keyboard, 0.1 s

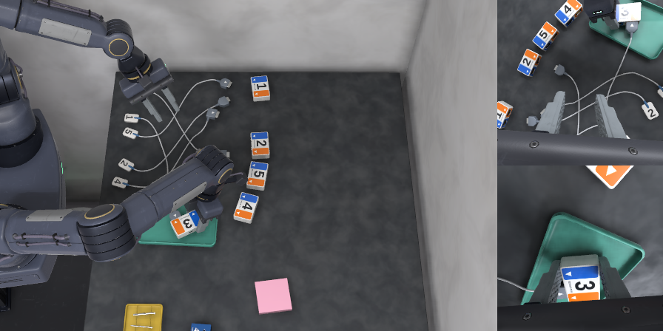R -142 1640 807, -23 97 -11, 45 1 -89, 44. L -207 1469 1005, 40 88 -24, -87 27 -42, 37. Camera 1662, -1 86 50, 100 1 0

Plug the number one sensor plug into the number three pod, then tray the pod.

R> z12
